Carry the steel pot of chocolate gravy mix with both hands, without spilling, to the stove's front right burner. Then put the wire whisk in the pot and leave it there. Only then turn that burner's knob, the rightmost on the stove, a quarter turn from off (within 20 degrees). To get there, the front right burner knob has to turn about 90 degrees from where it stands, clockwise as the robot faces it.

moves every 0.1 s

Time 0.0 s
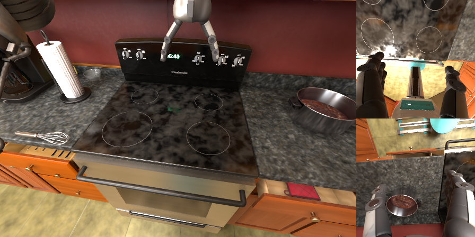C543 R627551318500600500401500516126t500425645i523574647m500574647r477574647e633491235 L509544366500600500599500485126t500576645i523426647m500426647r477426647e439501322

hold
Li500498499r500498499
Li500490495r500490495
Li500486493r500486493
Li500480489r500480489
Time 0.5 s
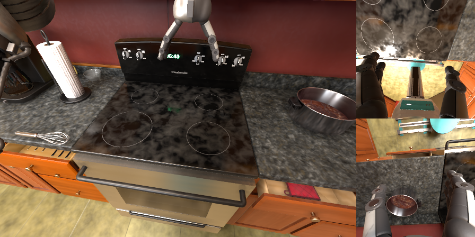C543 R627551318500600500401500516126t500425645i523574647m500574647r477574647e633491235 L509544366500600500599500485126t500576645i523416642m500426647r477416642e439501322

Li500485491r500485491
Li500487491r500487491
Li500491493r500491493
hold
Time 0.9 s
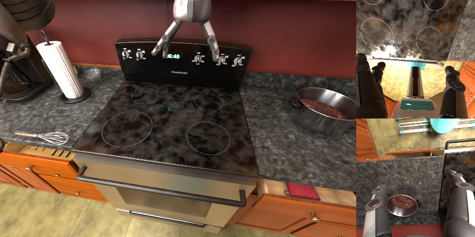C543 R627551318500600500401500516126t500425645i523574647m500574647r477574647e633491235 L509544366500600500599500485126t500576645i523399631m500426647r477399631e439501322

hold
Ri500503499r500503499
Ri500511495r500511495
Ri500517491r500517491
Ri500521487r500521487
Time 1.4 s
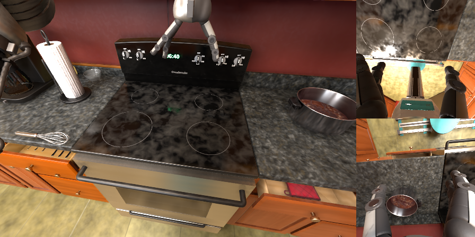C543 R627551318500600500401500516126t500425645i523583643m500574647r477583643e633491235 L509544366500600500599500485126t500576645i523398630m500426647r477398630e439501322

Ri500517489r500517489
Ri500511492r500511492
Ri500507494r500507494
hold
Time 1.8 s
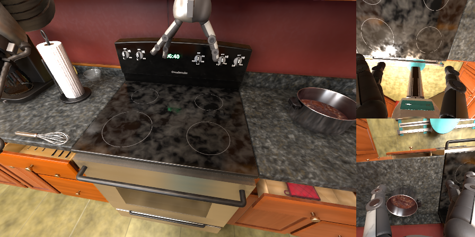C543 R627551318500600500401500516126t500424645i523600632m500574647r477600632e633491235 L509544366500600500599500485126t500576645i523398630m500426647r477398630e439501322

hold
R500502500 L500502500
R500506500e500506500 L500506500e500506500
R500512500e500513500 L500512500e500513500
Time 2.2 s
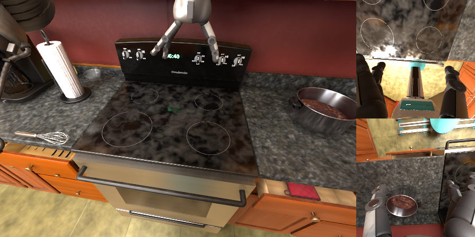C543 R627552318500600500401500516126t500424645i523602629m500574647r477602629e633491235 L509544366500600500599500485126t500576645i523398630m500426647r477398630e439502322

R500518500e500519500 L500518500e500519500
R500523500e500521500 L500523501e499521500
R500526500e501522500 L500526501e499523501
R500524500e501521500 L500523500e499522501
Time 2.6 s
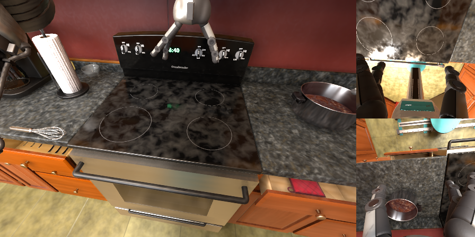C543 R627553318500600500401500516126t500424645i523602629m500574647r477602629e633492235 L509545366500600500599500485126t500576645i523398630m500426647r477398630e439502323

R500521500e500520500 L500521499e500520500
R500520500e500520500 L500520499e500520500
R500520500e500521500 L500520500e500520500
R500520500e500521500 L500521500e500520500
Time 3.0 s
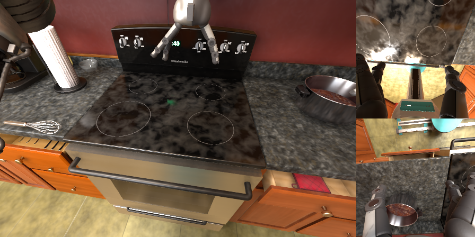C543 R627553318500600500401500516126t500424645i523602629m500574647r477602629e633492235 L509545366500600500599500485126t500576645i523398630m500426647r477398630e439502323

R500521500e500521500 L500521500e500521500
R500520500e500521500 L500520500e500521500
R500519500e500520500 L500520500e500521500
R500519500e499520500 L500519500e500520500
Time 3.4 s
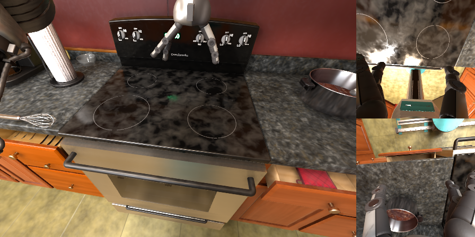C543 R627553318500600500401500516126t500424645i523602629m500574647r477602629e633492235 L509545366500600500599500485126t500576645i523398630m500426647r477398630e439502323

R500521500e500520500 L500520500e500520500
R500520500e500520500 L500520500e500520500
R501519500e500520500 L500520500e500520500
R500517500e499520500 L500518500e501519499
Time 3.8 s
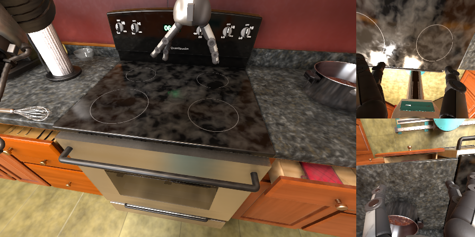C543 R628553318500600500401500516126t500424645i523602629m500574647r477602629e633492235 L509545366500600500599500485126t500576645i523398630m500426647r477398630e439502323

R500513500e498518500 L500513500e502517498
R500507500e499510500 L500506500e502510499
hold
hold
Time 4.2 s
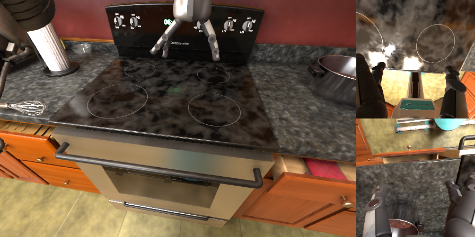C543 R627551318500600500401500516126t500424645i523602629m500574647r477602629e633491234 L509543366500600500599500485126t500576645i523398630m500426647r477398630e440501322

hold
hold
hold
B500495501
B500487502
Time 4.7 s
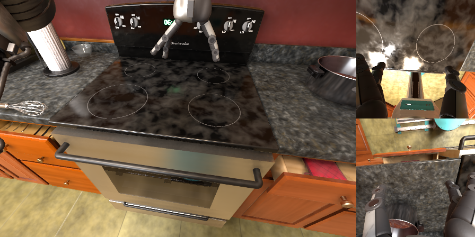C543 R628552318500600500401500516126t500424645i523602629m500574647r477602629e633491235 L509544366500600500599500485126t500576645i523398630m500426647r477398630e440501322

B500478503
B500470504
B500462505
B500455505
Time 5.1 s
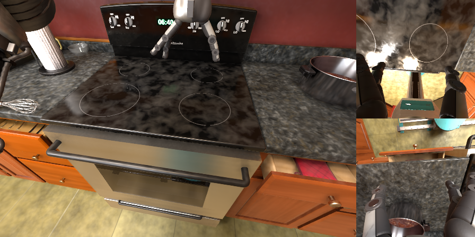C543 R628552318500600500401500516126t500424645i523602629m500574647r477602629e633491235 L509544366500600500599500485126t500576645i523398630m500426647r477398630e440502322

B499448506
B499443508
B499438509
B498435508
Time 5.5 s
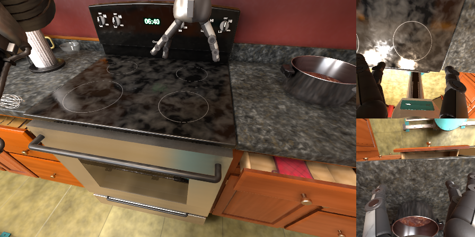C543 R628552318500600500401500516126t500424645i523602629m500574647r477602629e633491235 L509543366500600500599500485126t500576645i523398630m500426647r477398630e440502322

B498432508
B497431509
B496430510
B496431509
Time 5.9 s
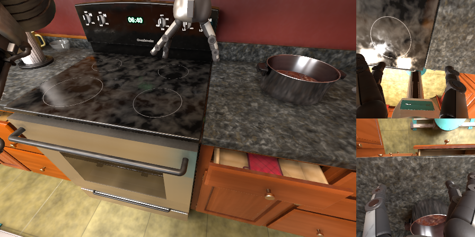C543 R627552318500600500401500516126t500424645i523602629m500574647r477602629e633491235 L509544366500600500599500485126t500576645i523398630m500426647r477398630e439502322

B496433509
B496436509
B496439508
B495444507
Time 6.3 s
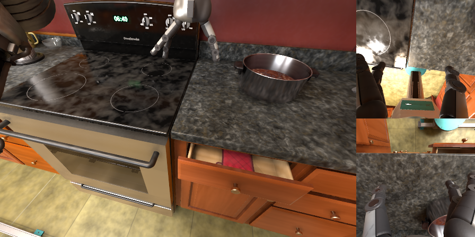C543 R627552318500600500401500516126t500424645i523602629m500574647r477602629e633491235 L509544366500600500599500485126t500576645i523398630m500426647r477398630e439502322

B495450506
B496457506
B497464505
B497471504
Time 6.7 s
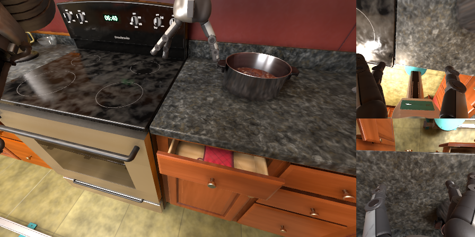C543 R627552318500600500401500516126t500424645i523602629m500574647r477602629e632491235 L509543366500600500599500485126t500576645i523398630m500426647r477398630e439502322

L498501501 B497479503
B499488502
hold
hold
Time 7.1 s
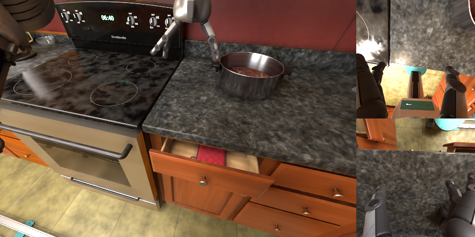C543 R627552318500600500401500516126t500424645i523602629m500574647r477602629e632491235 L509544366500600500599500485126t500576645i523398630m500426647r477398630e439502322

hold
hold
hold
hold
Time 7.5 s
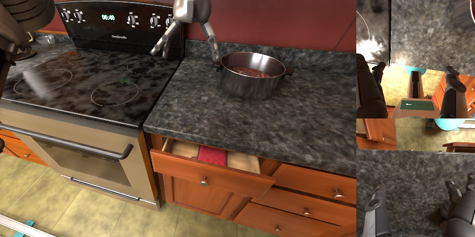C543 R628552318500600500401500516126t500424645i523602629m500574647r477602629e633491235 L509544366500600500599500485126t500576645i523398630m500426647r477398630e440502322

hold
hold
hold
hold
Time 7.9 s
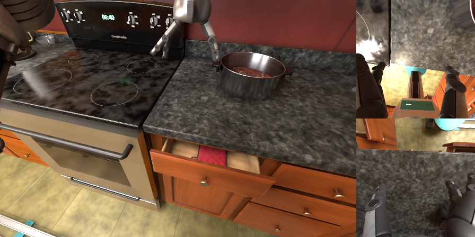C543 R628552318500600500401500516126t500424645i523602629m500574647r477602629e633491235 L509544366500600500599500485126t500576645i523398630m500426647r477398630e440502322

R500501505502497501500t500504500m500496500 L501500504498497498500t500496500m500504500
R498503511504494502500t500509500m500491500 L502501508496494496500t500491500m500510500
R497505519507491503500t500512500m500489500 L504502513494491494500t500488500m500512500
R497506525510488504500t500510499m500489499 L505503517492488493500t500490500m500511500
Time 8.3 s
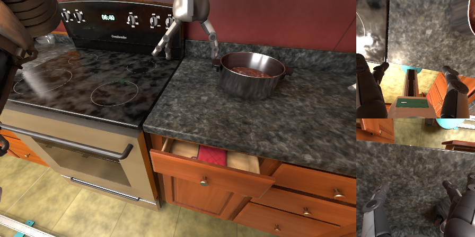C543 R627553323497600506400497507115t500432646i523602629m500565647r477602629e635493236 L510544369506600495600494493114t500568646i523398630m500435647r477398630e441505324

R498507527511487504500t500508499m500491499 L505503519491486492500t500492500m500504500
R498507527511486504500t500507500m500496500 L505503519491486492500t500493500m500504500
R497505527511486505500t500499501m500495501 L504503518491486492500t500498500m500504500
R497505528512486505500t500509502i500498502m500479501r500498502 L504504518491486491500t500493502i500502501m500521501r500502501
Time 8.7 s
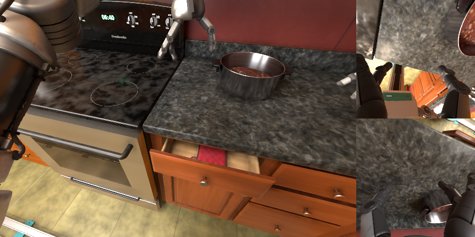C543 R625555333489598518401492488099t500440645i523602629m500557647r477602629e639500240 L512545376518597485598484513101t500560646i523398630m500441647r477398630e445513329

R498505528512487505500t500500499i500501500m500499500r500501500 L505505518491487491500t500501499i500500499m500502500r500500499
R499505528511487504500t500502499m500501499 L505505518491487492500t500499499i500499499m500500499r500499499
R499504529511486504500t500500499m500510499 L505506517491486492500m500492499
R498504529512486505500 L505507516491486491500t500499499
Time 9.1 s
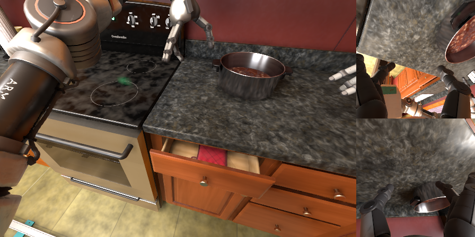C543 R624557348476592532408489464093t500442645i523603629m500553647r477603629e643507246 L514547384536590476589475538094t500559645i523397629m500447647r477397629e450522332

R498503529512487505500 L504507517491486491500
R499503530511487505500 L504507517491486492500
R499503530511486504500 L505509516491486492500
R500503530512487504500 L504510516491486491500
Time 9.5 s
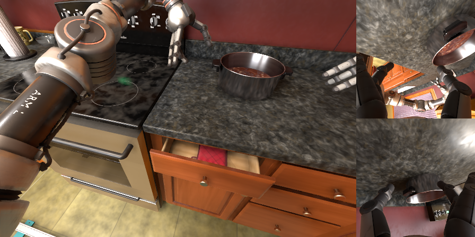C543 R623558361462584540418490443095t500442645i523603629m500556647r477603629e644514254 L517550391552581474575471559095t500557645i523397629m500444647r477397629e454532335

R499502530512487505500 L504510516491487491500
R498502530511486505500 L504509516491487492500e504520503
R500503531511486504500 L506509516491487492500e485510505
R500503531512487504500 L504511517490485491500e475505506
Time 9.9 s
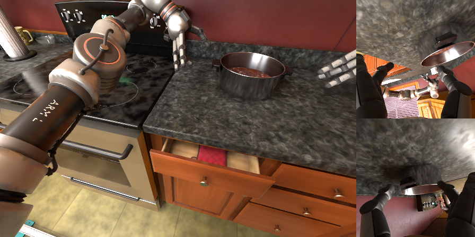C543 R623559374448574543433495426095t500442645i523603629m500556647r477603629e643522266 L519554398567570475558472576095t500557645i523397629m500444647r477397629e454539336

R498503530511487505500 L502512517490485491500e480509505
R498502530511487505500 L503509516491486491500e482510504
R500503524509490503500e484515530 L504510516491486491500
R500502516506494502500e487509522 L505510515491486491500
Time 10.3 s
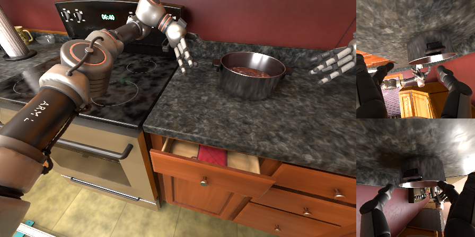C543 R622560386436564542447503415095t500442645i523603629m500556647r477603629e637531280 L521558405580557482536478591095t500557645i523397629m500444647r477397629e446543338

R499499508503497501500e492504511 L504509515491486492500
L504509515491486492500
L505509515492486491500
L504510514492486492500
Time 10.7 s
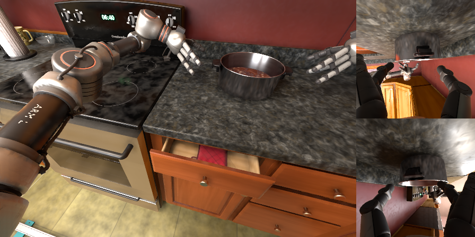C543 R622560388434562542450505414095t500442645i523603629m500556647r477603629e635532284 L523562412589545493514488598095t500557645i523397629m500444647r477397629e438547339

L503508511493489493500
L502505508495493495500
L501503504498496498500
hold
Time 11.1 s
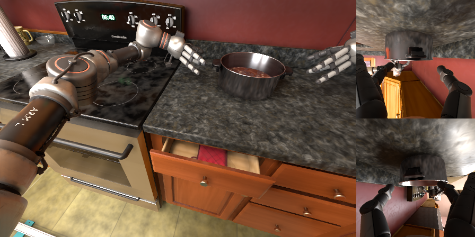C543 R622560388434562542450505414095t500442645i523603629m500556647r477603629e635532284 L524565415592538500502495600095t500557645i523397629m500444647r477397629e435550339

hold
hold
R498503502501500501500t500504500m500497500 L503501500t500496500m500502500
R495506504501499502500t500505500m500496500e498501503 L507503500t500495500m500505500
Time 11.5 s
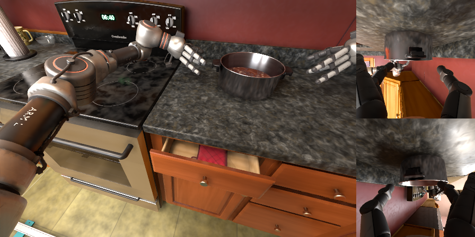C543 R622560389434561543450506414094t500443645i523603629m500555647r477603629e635532284 L525565415592538501501495600095t500557645i523397629m500445647r477397629e435550339

R492510507502498503500t500514500i500497502m500481500r500497502e495500507 L514506500500501499500
R488513511502498504500t500503500i500499500m500497500r500499500e490497510 L519508500t500493501i500502501m500510501r500502501
R486515512502498504500t500508500i500498502m500486500r500498502e489498511 L522509500500501500500t500501500i500500499m500501500r500500499
R485515511502498503500t500496500i500502499m500507500r500502499e489498510 L521509500t500498500i500500501m500507500r500500501
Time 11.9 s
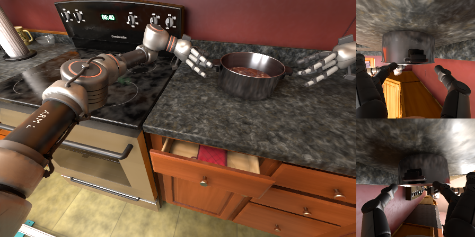C543 R617565393429557542452505412076t500451645i523601630m500545647r477601630e631532288 L532568415593538499503495600082t500552645i523399630m500452647r477399630e443553339

R486514510501499502500e490499509 L520508500t500501499i500498499m500497499r500498499
R487511509e491498506 L518508500i500499500r500499500
R489508506e494497504 L514506500t500501500
R493505504e497498502 L509503500m500498500e526512494
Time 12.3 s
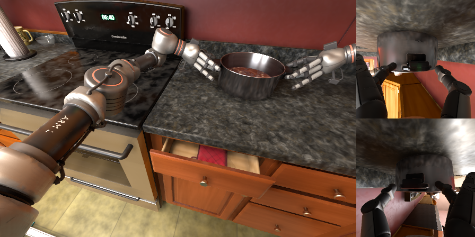C543 R612570396428555542453505412085t500448645i523602630m500550647r477602630e628531291 L539571415593538499503495600084t500552645i523397629m500450646r477397629e454558338

Ri500501499r500501499e498499501 L504501500e520509495
Le507503498
R500500500 L500500500
Rt500503500m500498500 Lt500496500m500503500
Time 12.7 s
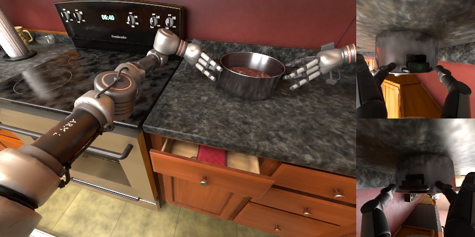C543 R610571397428555542453505412086t500448645i523601630m500551647r477601630e627531292 L541571415593538499503495600086t500553645i523397629m500449646r477397629e459560336

Rt500509500m500492500 Lt500490500m500509500
Rt500512500m500489500 Lt500487500m500512500
Rm500489500 Lt500490500m500512500
Rt500495500m500488500 Lt500498500m500512500
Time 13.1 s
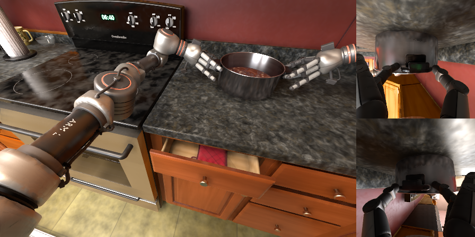C543 R610571397428555542453505412071t500454645i523601630m500543647r477601630e627531292 L541571415593538499503495600069t500545645i523397629m500458646r477397629e459560336

Rt500495500m500499500 Lt500501500m500509499
Rt500507499i500499500m500484497r500499500 Lt500488499i500503502m500526495r500503503
Rt500522497i500497503m500467491r500497503 Lt500474496i500506505m500540488r500506505
Rt500531494i500494505m500457484r500494505 Lt500470494i500506505m500542485r500508506
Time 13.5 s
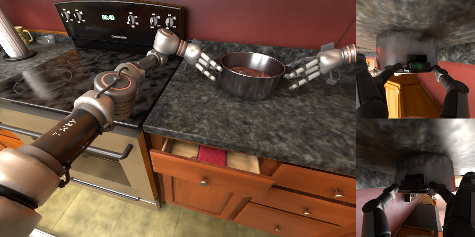C543 R610571397428555542453505412065t500454645i523598633m500536646r477598633e627531292 L541571415593538499503495600065t500546645i523401632m500463646r477400632e459560337

Ri500494505m500459485r500494505 Lt500466492i500506505m500545483r500506505
Rt500534492i500494505m500455482r500494505 Lt500466492i500506505r500506505
Ri500494504r500494504 L500500500500500500500i500507505r500507505
Li500507505r500506504
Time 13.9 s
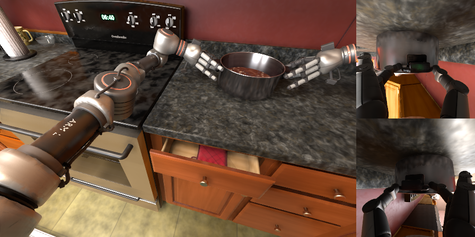C543 R610571397428555542453505412063t500455645i523591638m500536646r477591638e627531292 L541571415593538499504495600064t500544645i523407637m500463646r477408638e459560336

Ri500497502r500497502
R499497500i500495503r500495503 L501496500t500468493i500504502r500504502
R499492499 L500492500i500501501r500504502
R499484498 L500484499i500501501r500504502
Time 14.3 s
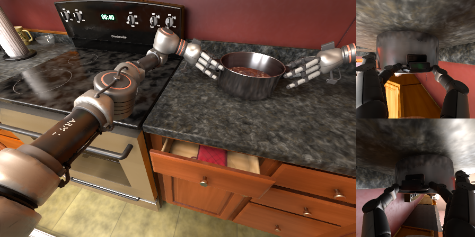C543 R610571396428555541453504412063t500455645i523586641m500536646r477586641e627531291 L541571414592538498504495600064t500544645i523413641m500463646r477414641e459559336

R497474496 L498476497t500467492i500503501r500505502e489487502
R489469489502500501500i500498501m500458483r500498501 L494470489500500499500i500500499r500505502e467482506
R484478483t500497502i500517487m500520507r500517487 L488473483r500505502e447484508
R481487478i500518487r500518487 L479479479e433491506
